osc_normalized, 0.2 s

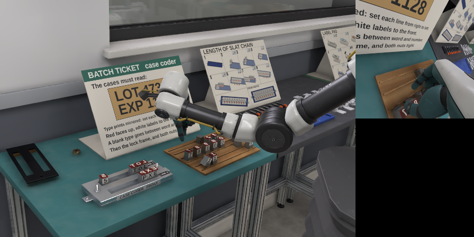R 501 -440 86, -16 1 -99, -3 -100 0, 14, tips 15 27 125, 15 67 126, 6 43 74, -10 40 66, -22 39 59. Base. Camera 335 744 637, 14 -91 -38, -98 -17 5

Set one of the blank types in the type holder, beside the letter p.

[-0.100, -0.247, 0.011, -0.022, -0.083, -0.284, 0.72, 0.000, 0.000, 0.000, 0.000, 0.000, 0.000, 0.000, 0.000, 0.000, 0.000, 0.000, 0.000, 0.000, 0.000, 0.000, 0.000, 0.000, 0.000]
